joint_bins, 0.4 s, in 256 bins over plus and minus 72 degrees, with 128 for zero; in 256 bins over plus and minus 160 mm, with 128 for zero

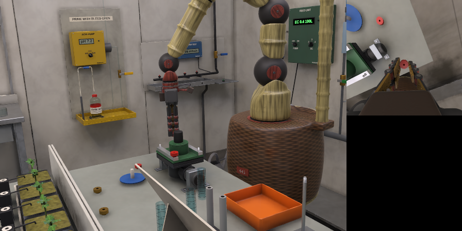R joints 40 -3 38 114 0 32 -4, 336 -256 124, -1 1 -100, -58 -81 0, 25. Torso joints 269. Camera 1183 867 513, -59 -78 -23, -79 61 -5

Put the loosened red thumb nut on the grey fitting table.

128 137 135 124 129 116 210 38 128
